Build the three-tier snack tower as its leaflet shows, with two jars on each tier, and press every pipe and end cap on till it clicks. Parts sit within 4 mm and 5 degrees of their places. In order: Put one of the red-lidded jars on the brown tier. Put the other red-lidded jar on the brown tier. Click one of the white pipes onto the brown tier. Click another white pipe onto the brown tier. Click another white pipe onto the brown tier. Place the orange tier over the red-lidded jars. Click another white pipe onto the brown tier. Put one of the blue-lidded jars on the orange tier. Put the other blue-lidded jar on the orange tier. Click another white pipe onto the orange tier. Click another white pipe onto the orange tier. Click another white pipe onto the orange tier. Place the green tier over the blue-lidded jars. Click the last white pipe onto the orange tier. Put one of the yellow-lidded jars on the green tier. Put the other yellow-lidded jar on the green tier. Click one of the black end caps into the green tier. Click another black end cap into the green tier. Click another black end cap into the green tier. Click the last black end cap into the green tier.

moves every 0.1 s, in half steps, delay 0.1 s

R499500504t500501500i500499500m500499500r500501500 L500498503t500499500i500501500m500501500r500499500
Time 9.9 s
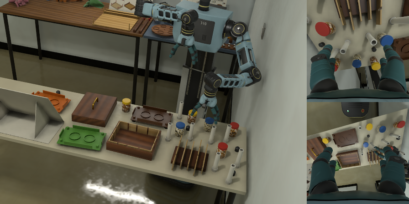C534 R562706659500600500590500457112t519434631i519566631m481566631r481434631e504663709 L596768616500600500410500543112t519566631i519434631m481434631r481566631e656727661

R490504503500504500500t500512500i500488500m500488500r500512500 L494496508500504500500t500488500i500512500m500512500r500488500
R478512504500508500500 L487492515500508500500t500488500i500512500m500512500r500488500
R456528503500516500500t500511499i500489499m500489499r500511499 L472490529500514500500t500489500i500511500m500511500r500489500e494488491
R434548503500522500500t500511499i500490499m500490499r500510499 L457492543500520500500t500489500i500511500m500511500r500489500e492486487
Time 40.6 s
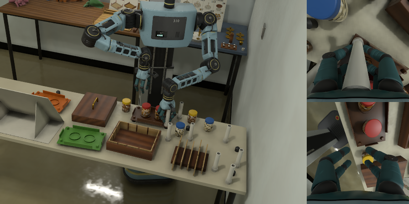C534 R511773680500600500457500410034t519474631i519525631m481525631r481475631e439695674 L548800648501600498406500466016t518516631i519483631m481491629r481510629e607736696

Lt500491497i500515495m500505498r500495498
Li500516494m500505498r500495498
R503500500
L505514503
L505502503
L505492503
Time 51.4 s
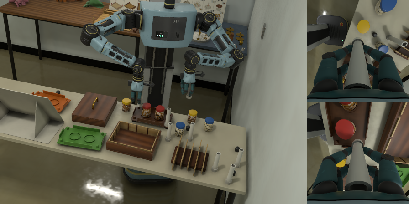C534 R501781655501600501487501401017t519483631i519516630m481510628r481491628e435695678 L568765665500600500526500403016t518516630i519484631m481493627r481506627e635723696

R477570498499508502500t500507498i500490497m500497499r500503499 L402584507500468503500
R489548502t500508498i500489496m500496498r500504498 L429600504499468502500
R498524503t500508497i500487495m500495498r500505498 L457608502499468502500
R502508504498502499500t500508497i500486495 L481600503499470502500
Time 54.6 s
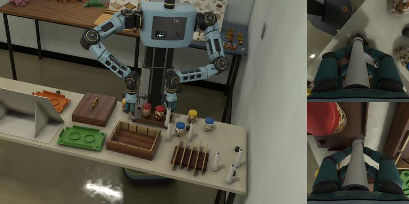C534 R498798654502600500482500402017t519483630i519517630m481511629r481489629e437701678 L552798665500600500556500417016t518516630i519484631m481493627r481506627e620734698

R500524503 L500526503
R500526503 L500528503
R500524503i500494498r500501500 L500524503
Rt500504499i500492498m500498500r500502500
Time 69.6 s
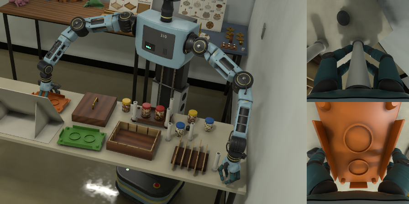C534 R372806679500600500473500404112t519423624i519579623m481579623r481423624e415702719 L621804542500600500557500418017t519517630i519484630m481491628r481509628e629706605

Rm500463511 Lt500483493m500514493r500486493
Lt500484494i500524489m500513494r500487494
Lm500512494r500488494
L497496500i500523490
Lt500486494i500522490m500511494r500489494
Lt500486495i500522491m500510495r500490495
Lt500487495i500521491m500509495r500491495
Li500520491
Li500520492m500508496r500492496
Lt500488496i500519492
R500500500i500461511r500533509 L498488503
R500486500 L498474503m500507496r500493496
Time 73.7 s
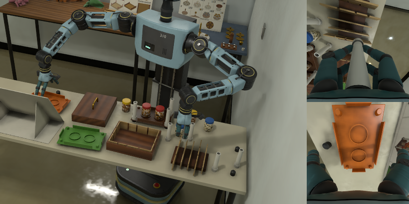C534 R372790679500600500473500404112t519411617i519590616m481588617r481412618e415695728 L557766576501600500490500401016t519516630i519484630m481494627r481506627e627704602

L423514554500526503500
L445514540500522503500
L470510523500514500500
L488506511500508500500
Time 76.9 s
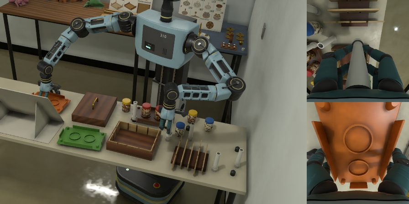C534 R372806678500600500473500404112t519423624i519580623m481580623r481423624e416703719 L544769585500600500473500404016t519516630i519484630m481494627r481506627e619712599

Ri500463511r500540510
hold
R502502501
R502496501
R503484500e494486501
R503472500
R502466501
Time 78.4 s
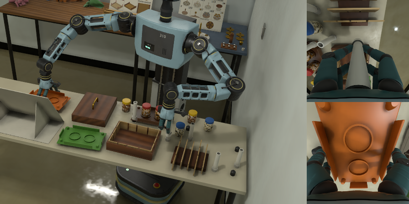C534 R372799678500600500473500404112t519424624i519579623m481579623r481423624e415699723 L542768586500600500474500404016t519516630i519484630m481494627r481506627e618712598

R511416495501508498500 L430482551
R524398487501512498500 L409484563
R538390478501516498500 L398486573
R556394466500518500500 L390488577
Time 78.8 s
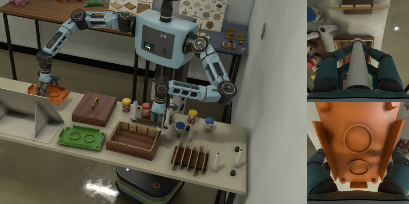C534 R374787677500600500468500405112t519424624i519579623m481579623r481423624e415694728 L531766593500600500474500404016t519516630i519484630m481494627r481506627e609716596

R571402457500518500500 L389490578e373532487
R584418449500518500500 L396494576e379514488
R595432444501518498500 L406500568e390498489
R597450441501520498500 L426506553e415490492
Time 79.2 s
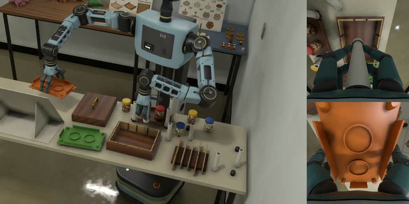C534 R387771668499600500457500410112t519424624i519579623m481579623r481423624e417690735 L510764607501600500474500404016t519516630i519484630m481494627r481506627e584723593

R593466443501520498500 L446510538e439492496
R577482453500516497500i500463511m500459511r500537509 L472508522
R557494467500512497500
R535500481498508499500
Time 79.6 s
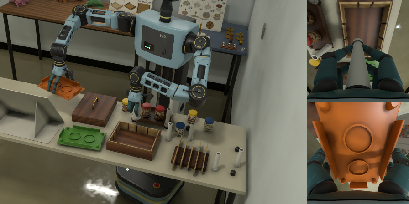C534 R399767661500600501449500414112t519424624i519579623m481579623r481423624e416689733 L503766612501600500473500404016t519516630i519484630m481494627r481506627e577722592

hold
hold
hold
hold
B497499502
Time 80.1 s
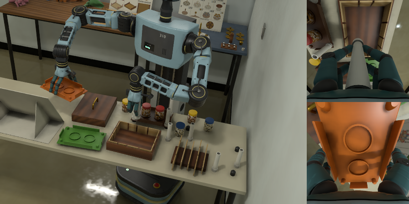C534 R402767659500600500447500415112t519424624i519579623m481579623r481423624e416690731 L503766612500600500473500404016t519516630i519484630m481494627r481506627e576722592

B489496508
L503498502 B478491517
B467487525
B457482533
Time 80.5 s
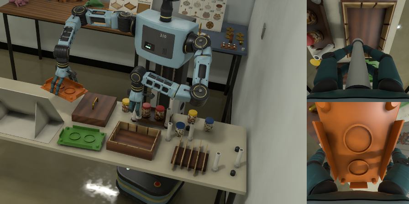C534 R404768659501600501449501414112t519424624i519579623m481579623r481423624e416690733 L506766615500600500476500403016t519516630i519484630m481494627r481506627e580722598

R504494508500500500500 B448479539
R502496504 B442476544
B439475546
B439474547
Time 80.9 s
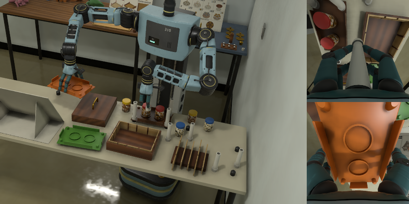C534 R412767668500600500458501409112t519424624i519579623m481579623r481423624e416690742 L518766634500600500486500401016t519516630i519484630m481494627r481506627e594722625

B440474546
B444476543
B449479538
B457483532
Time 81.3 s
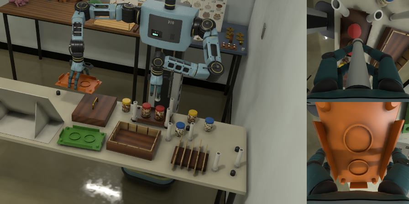C534 R422767679500600500472501404112t519424624i519579623m481579623r481423624e414690753 L531766662500600500501500400016t519516630i519484630m481494627r481506627e608722666

Rm500458511r500536510 B467487525
B479491517
B491496508
hold
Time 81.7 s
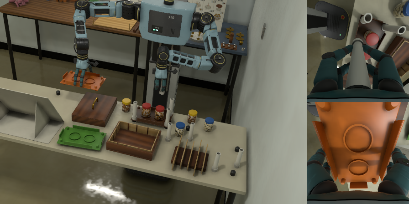C534 R425767685500600500479500402112t519424624i519579623m481579623r481423624e413690756 L536766675500600500508500400016t519516630i519484630m481494627r481506627e612722681

hold
hold
hold
hold
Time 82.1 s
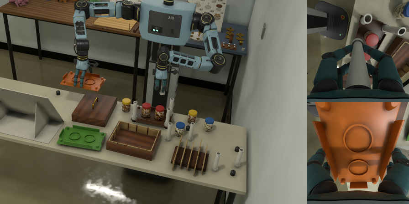C534 R425767683500600501479501402112t519424624i519579623m481579623r481423624e414690756 L536766673500600500508500400016t519516630i519484630m481494627r481506627e612722680

hold
hold
Rm500457511r500535510
hold
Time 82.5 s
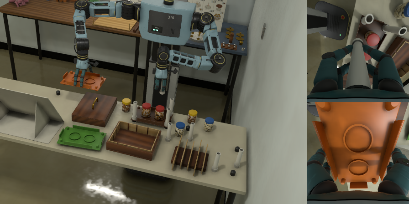C534 R425767684500600500479501402112t519424624i519579623m481579623r481423624e414690757 L536766674500600500508500400016t519516630i519484630m481494627r481506627e612722680

hold
hold
R513488499 L489498505
R527482497 L472502505
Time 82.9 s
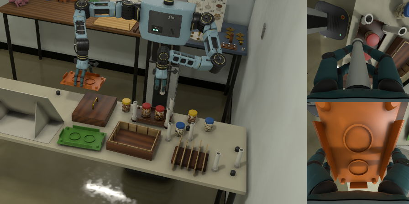C534 R425767684500600501479501402112t519423624i519579623m481579623r481423624e414690757 L536766674500600500508500400016t519516630i519484630m481494627r481506627e612722680

R554478489 L447514509
R576480485 L425528513
R593486482 L406542515
R596492482 L395552517
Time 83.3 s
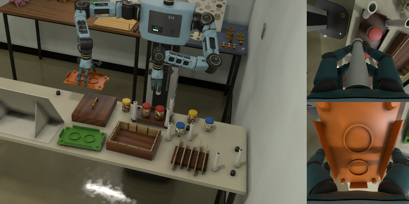C534 R434764682500600501479501402112t519423624i519579623m481579623r481423624e414690753 L527769675501600500508500400016t519516630i519484630m481494627r481506627e600723680

R582502484 L391560519
R561508489t500523508m500456511 L397566518
R535508495 L421578515
R517504500 L449586510
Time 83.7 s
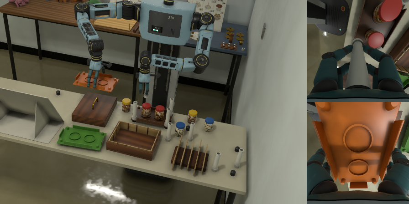C534 R446765680500600501479501402112t519423624i519579623m481579623r481423624e415691746 L509779677501600501508501400016t519516630i519484630m481494627r481506627e583726683

R508500503497498500500 L478578507
L493562503
L502536501
R503496500500500500500 L503518502
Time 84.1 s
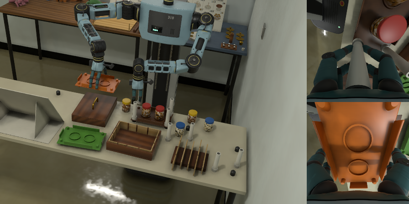C534 R447766680500600500479500402112t519423624i519579623m481579623r481423624e415691746 L504790678501600500508500400016t519516630i519484630m481494627r481506627e580728686

hold
R502498501
hold
L502498501
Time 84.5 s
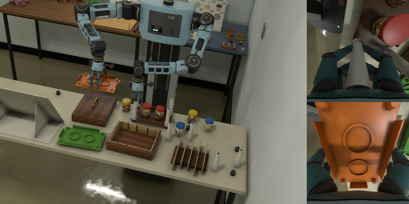C534 R447766679500600500479500402112t519423624i519579623m481579623r481423624e415691746 L504793678500600500508500400016t519516630i519484630m481494627r481506627e580729686

Lt500490497i500519492m500506497
hold
Rm500455511r500534510 L502502501t500491497i500517493m500505498r500495498
L500506500
L500512500497498500500i500516493m500504498r500496498
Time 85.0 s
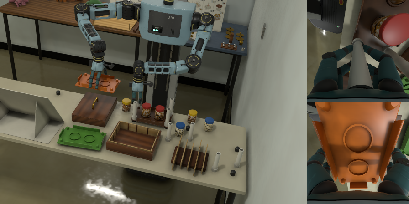C534 R447766679500600500479500402112t519423624i519579623m481579623r481423624e415691746 L504793678500600500508500400016t519516631i519484630m481494627r481506627e580729686

L502516501
L503520502i500515494
L503520502500500500500t500491497
L502514501
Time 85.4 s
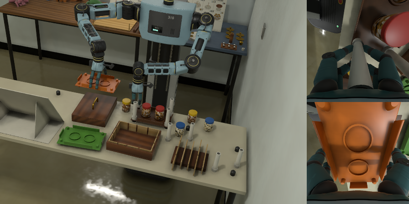C534 R447766679500600500479500402112t519423624i519579623m481579623r481423624e415691746 L504796678500600499509499400016t519516631i519484630m481494627r481506627e580729687

hold
hold
hold
L503510502
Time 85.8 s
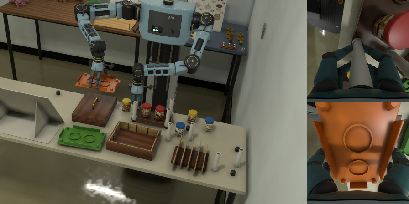C534 R447766679500600500479500402112t519423624i519579623m481579623r481423624e415691746 L504797678500600499508499400016t519516631i519484630m481494627r481506627e579730688

L503522502
L503528502
L502526501
Ri500464511m500454511 L504522501
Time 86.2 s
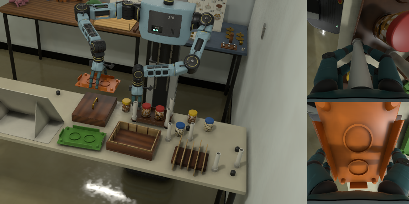C534 R447766680500600500479500402112t519423624i519579623m481579623r481423624e415691746 L504800678500600499508499400016t519516631i519484630m481494627r481506627e579730688

hold
R501498498 Lt500490497i500513496m500504499r500497499
L503518500
hold
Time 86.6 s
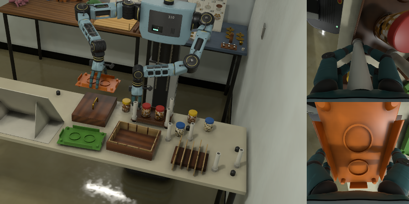C534 R448766680500600500479500402112t519423624i519579623m481579623r481423624e415691746 L504800678501600499508499400016t519516631i519484630m481494627r481506627e578730689

hold
L504506501
L504496501
L504488501
L504482501
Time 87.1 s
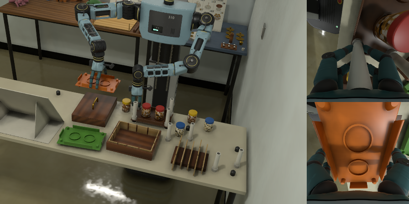C534 R447766680500600500479500402112t519423624i519579623m481579623r481423624e415691746 L504800678501600499508499400016t519516631i519484631m481494628r481507628e578730688

L503482502
Lt500492497m500503498
Li500514495m500502499r500498499
Lt500492497i500513495m500501499
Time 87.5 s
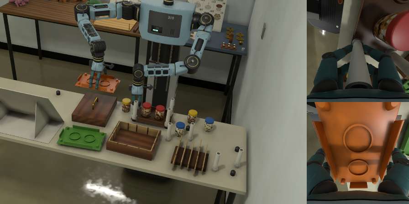C534 R447766679500600500479500402112t519423624i519579623m481579623r481423624e415691746 L504798678500600499508499400016t519516631i519483631m481494628r481507628e579730688

Lt500492497i500512495
Rm500453511r500533510
hold
L502502501
L502512501t500491497i500513495m500503499r500497499
L502516501t500495498i500507497m500502499r500499499
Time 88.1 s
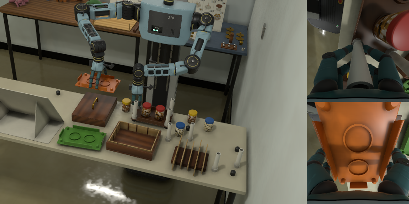C534 R447766679500600500479500402112t519423624i519579623m481579623r481423624e415691746 L504798678500600499508499400017t519516631i519484631m481493628r481507628e579730688

Lt500501500i500501500m500499500r500501500
Lt500503500i500498500m500498500r500502500
Lt500504500i500496500m500495500r500504500
Lt500508500i500491500m500488502r500512502
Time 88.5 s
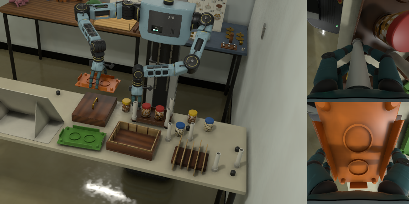C534 R447765680500600500479500402112t519423624i519579623m481579623r481423624e415691746 L504800678500600499508499400021t519518631i519482631m481492628r481508628e579730688

Lt500506500m500487503r500513503
Li500496500m500489502r500512502
Lm500492502r500508502
L503500502r500505501
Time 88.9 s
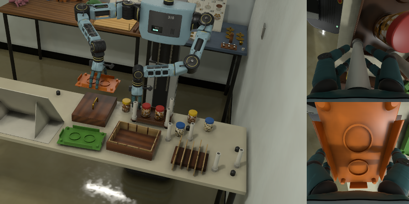C534 R447766679500600500479500402112t519423624i519579623m481579623r481423624e415691746 L504800678500600499508499400034t519525631i519474631m481480630r481520630e579730688

L503496502
L503486502
L503474502m500499500r500501500
L502450501
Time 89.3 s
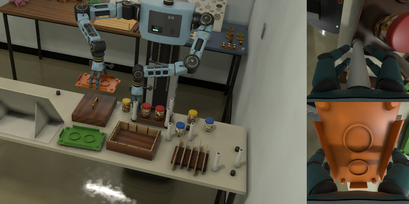C534 R447766679500600500479500402112t519423624i519579623m481579623r481423624e415691746 L504799678500600499508499400034t519525631i519474631m481476631r481524631e579730688

Rm500452511 L502424501
L502400501
L503384502
R510494500 L513380499
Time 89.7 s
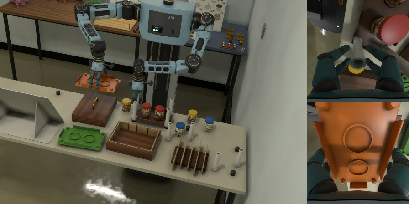C534 R447766679500600500479500402112t519423624i519579623m481579623r481423624e415691746 L504789678500600499508499400034t519525631i519474631m481475631r481525631e580728685

R521490498 L531384495
R545484492 L559404485t500510500i500490500m500490500r500510500
R568480487e512494455 L590434475e575488480
R594480480e520494436 L613462467i500492500r500509500e598496486
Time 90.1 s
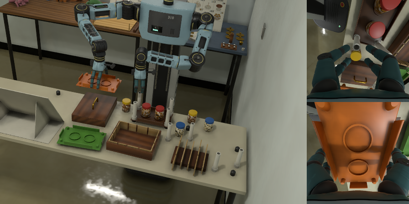C534 R451764679500600500479500402112t519423624i519579623m481579623r481423624e416691743 L509769676499600499508499400043t519530631i519471631m481471631r481529631e588722679

R612482476 L626482463
R622484476 L630492461
R625484475 L631498462
R625486475 L630502464
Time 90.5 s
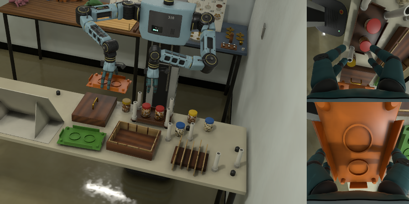C534 R466762675500600500479500402112t519423624i519579623m481579623r481423624e420690733 L526765671499600499508499400053t519535631i519466631m481466631r481535631e602722679

R626488473e561504409 L630506464
R628492475e570506410 L630508464
R628494475e578504413 L630512464
R628496475e583506419 L628512463
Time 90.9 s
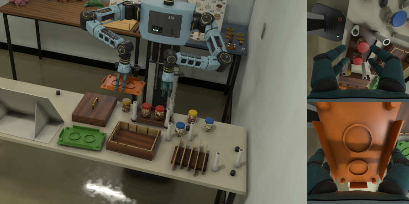C534 R487760670499600500479500402112t519423624i519579623m481579623r481423624e429691718 L547766665499600499508499400053t519535631i519465631m481466631r481535631e622719682

R626498473e589508425 L627514465
R625502475e593510433 L627516465
R625506475e601516439 L627518465
R618516478e603518447 L626520463
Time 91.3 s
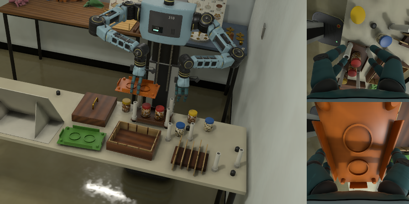C534 R508760666499600501479501402112t519423624i519579623m481579623r481423624e444693705 L569768659500600499508499400053t519535631i519465631m481466631r481535631e639714690

R608526478i500465511m500451511r500532510e597520458 L625522465
R585534484 L622526466
R557536489 L622530466
R529532496 L615536468500500500500
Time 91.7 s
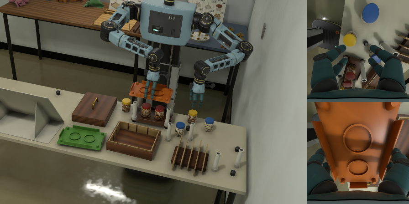C534 R527764662499600501479501402112t519423624i519579623m481578623r481423624e460696698 L590772652500600500508500400053t519535631i519465631m481466631r481535631e650707699

L604542470
L582546477
L556544486
L532534493
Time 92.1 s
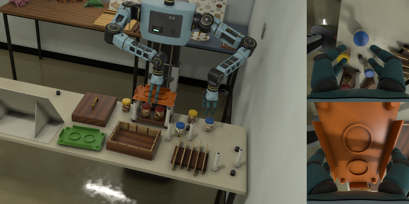C534 R530768661500600500479500402112t519423624i519579623m481578623r481423624e464698697 L609780647499600500508500400053t519535631i519465631m481466631r481535631e655704704

hold
L504506501
Rt500524509i500466511
hold
